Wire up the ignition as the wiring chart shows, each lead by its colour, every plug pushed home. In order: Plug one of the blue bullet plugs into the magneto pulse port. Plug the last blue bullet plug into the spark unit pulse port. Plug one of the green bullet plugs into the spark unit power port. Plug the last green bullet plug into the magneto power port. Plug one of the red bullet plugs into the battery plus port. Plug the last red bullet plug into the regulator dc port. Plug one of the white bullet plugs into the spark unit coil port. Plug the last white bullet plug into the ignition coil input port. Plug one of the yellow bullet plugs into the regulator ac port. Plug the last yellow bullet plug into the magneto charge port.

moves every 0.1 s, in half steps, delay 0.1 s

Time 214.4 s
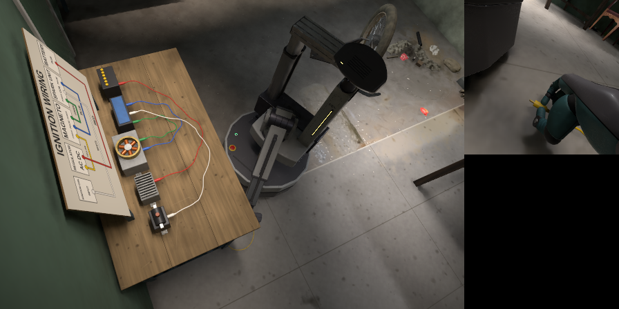C565 R604992355495598519599507491000t518539604i519558603m507533570r492529564l483531556e585927362

R483542483
R489532487502498499500
R495518493500498500500
hold
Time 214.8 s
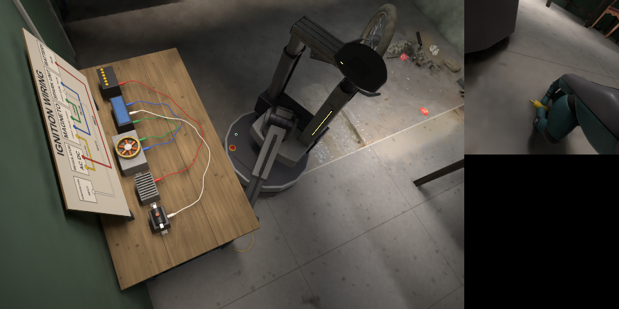C565 R601999352495598521599507492000t518539604i519558603m507533570r492529564l483531556e581936357

Rt502518484i503486492
hold
Rt501515489i502490494
Rt500505496i501496498r500500499
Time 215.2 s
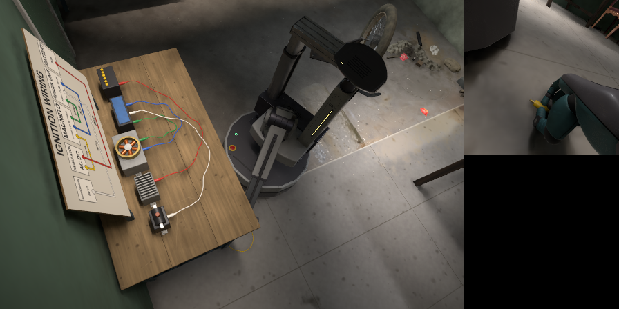C565 R600999351495598521600507493000t518539604i519558603m507533570r492529564l483531556e582937356

Rt500499500i501500500r500500499
Ri500501500r499500500
Rt501499500r499500500
Rt500499500i499501500r500500499
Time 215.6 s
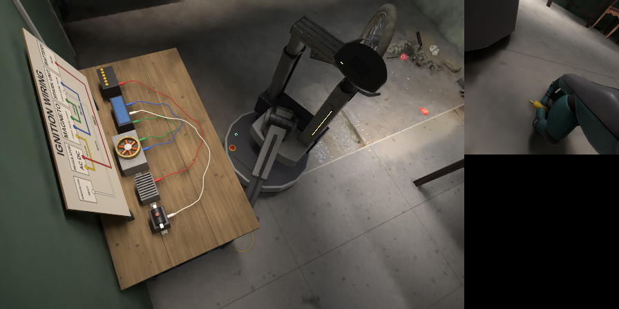C565 R600999351495598521600507493000t518538604i519559603m507533570r492529564l483531556e582937356

Rt500497500i499503500r500500499
Rt500495502i500504501
Rt500497501i500504501
Rt500498500i500501501m500500506r500500503l500500506
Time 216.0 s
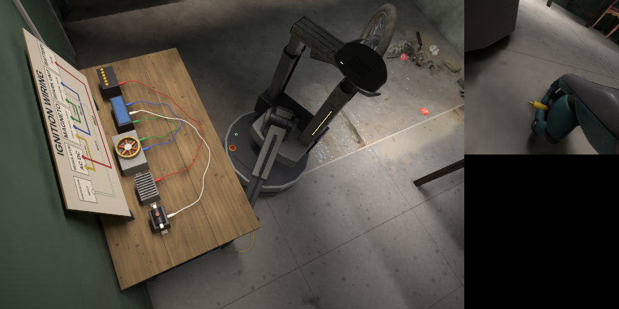C565 R600999351495598521600507493000t518534605i519562604m507533570r492529564l483531556e582937356

Rm499501511r499501509l500499507
Rt499499499m499502511l499501507
Rm500501505l500500504
Rm500501503r500501503l500500505
